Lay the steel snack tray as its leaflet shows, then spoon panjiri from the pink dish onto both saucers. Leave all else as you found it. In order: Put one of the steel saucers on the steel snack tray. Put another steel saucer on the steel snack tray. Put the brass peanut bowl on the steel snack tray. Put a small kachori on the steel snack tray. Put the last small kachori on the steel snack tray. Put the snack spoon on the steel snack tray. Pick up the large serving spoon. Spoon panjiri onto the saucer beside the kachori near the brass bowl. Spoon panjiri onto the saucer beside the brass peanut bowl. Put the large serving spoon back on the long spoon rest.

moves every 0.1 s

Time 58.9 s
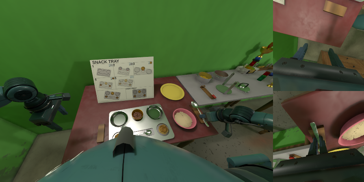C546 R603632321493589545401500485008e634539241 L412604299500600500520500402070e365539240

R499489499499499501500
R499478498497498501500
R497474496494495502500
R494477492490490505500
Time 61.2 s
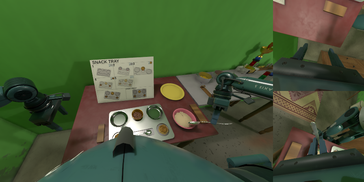C546 R595609299486579441440446441008e629540265 L412604299500600500520500402070e365539240

R498511503499500500500
R497521505499500499500
R497524509499501499500
R497520512500501500500e492503519
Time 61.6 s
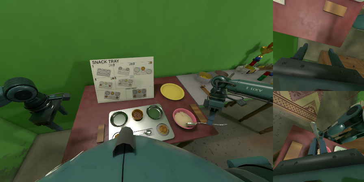C546 R594616301487579440439446443008e628542270 L412604299500600500520500402070e365539240

R496513515500500502500
R496506517501501503500
R496504517500501503500
R496503518500501503500
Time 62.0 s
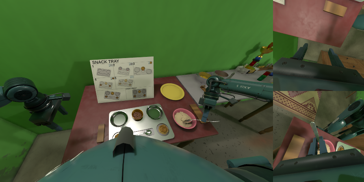C546 R592620307483578440441443443008e624543277 L412604299500600500520500402070e365539240

R496502518500501504500
R497503517501500504500
R497504516504499504500
R497504515507497504500
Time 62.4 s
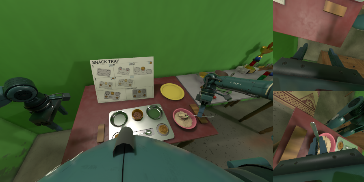C546 R590621315478578441444440442008e621544282 L412604299500600500520500402070e365539240

R499505509511495503500
R500507502514494503500
R501506499516494504500
R501505499517493504500
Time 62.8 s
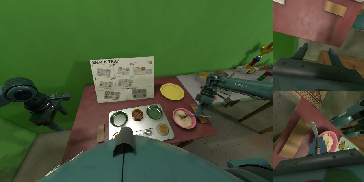C546 R590624317478587455453450427008e624543277 L412604299500600500520500402070e365539240

R501504501517494504500
R502504502517494504500
R503503502517495504500
R502502501517495504500
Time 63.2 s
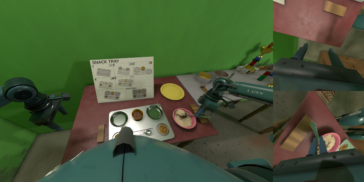C546 R591626317476594477463469413008e629542266 L412604299500600500520500402070e365539240

R502501501517496505500
R502501502517497505500
R502500501517497506500
R502500500517497507500
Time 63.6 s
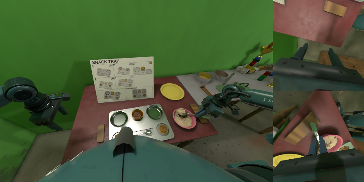C546 R592626318469595499470489405008e632540255 L412604299500600500520500402070e365539240

R502499498517499508500
R501497497516500509500
R494492497513499510500
R485489496509499510500
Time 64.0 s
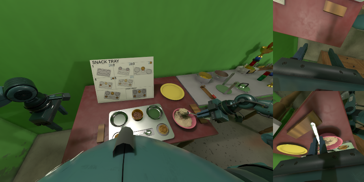C546 R591624317457588520471508404008e634537244 L412604299500600500520500402070e365539240

R470489496504499506500
R457491497501498502500
R451492497499497500500
R451493497499497500500
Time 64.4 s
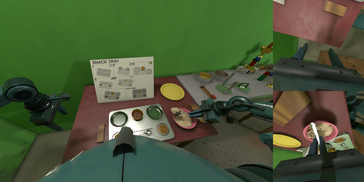C546 R575620316452585522473509404008e634537246 L412604299500600500520500402070e365539240

R451495496499497500500
R451496497499497500500
R451497497498497500500
R451499497498498500500e490509539
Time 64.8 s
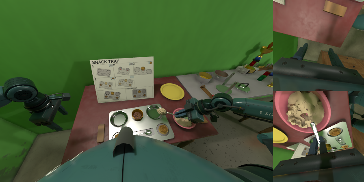C546 R554619314451585518478508403008e632541258 L412604299500600500520500402070e365539240

R451500497499498500500e487508541
R451500497499498500500e483509543
R451501496499498500500
R450500497499497500500
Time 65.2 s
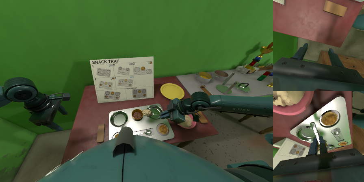C546 R532619312451586515481506402008e624545276 L412604299500600500520500402070e365539240

R452502497499497499500
R451504497499498499500
R452505497499498500500e463515538
R454506497498498500500e462513534
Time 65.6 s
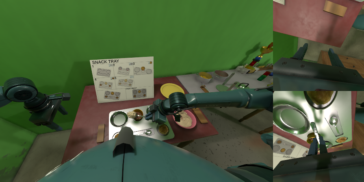C546 R511620311452587511485505401008e610552294 L412604299500600500520500402070e365539240

R456507496497498499500e460513530
R459506495494498498500e459512526
R474502497488501496500e469501520
R489498498480503493500
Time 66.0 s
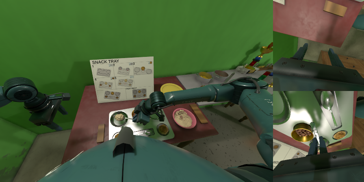C546 R495623309455589502486495401008e593556306 L412604299500600500520500402070e365539240

R497494499474504490500
R499492498472504489500
R498491498471505489500
R497490498470506489500
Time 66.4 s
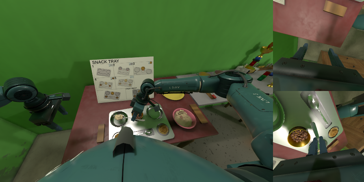C546 R494620309469589467476459412008e583554311 L412604299500600500520500402070e365539240

R497490498470506490500
R497490498470508490500
R497492498472511490500
R495493499473514491500
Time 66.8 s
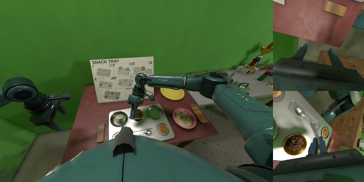C546 R493616308476571434458431441008e572558313 L412604299500600500520500402070e365539240

R495494499473516491500
R495493500474516491500
R495494500476514492500
R495495500479513493500
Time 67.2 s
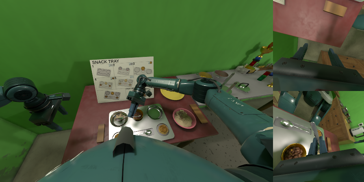C546 R491613308467546418439423482008e568564312 L412604299500600500520500402070e365539240

R496495501484510494500
R498497501489506496500
R499499500494504498500
hold
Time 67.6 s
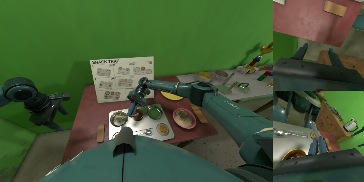C546 R489612308460533414433426502008e567568311 L412604299500600500520500402070e365539240

hold
hold
hold
hold
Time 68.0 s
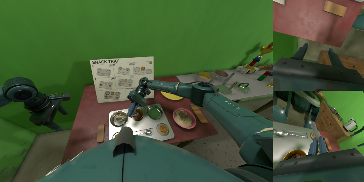C546 R489612308460533415433426503008e567568311 L412604299500600500520500402070e365539240

R506489500501498500500
R515478500502496500500
R532478501505493499500
R548484501507489499500
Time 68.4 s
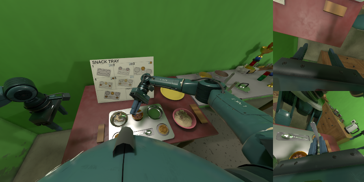C546 R497605309465537414432427496008e573563312 L412604299500600500520500402070e365539240

R555489501508488500500
R556491500508487500500e532479495
R557493500508487500500
R558496500509486500500
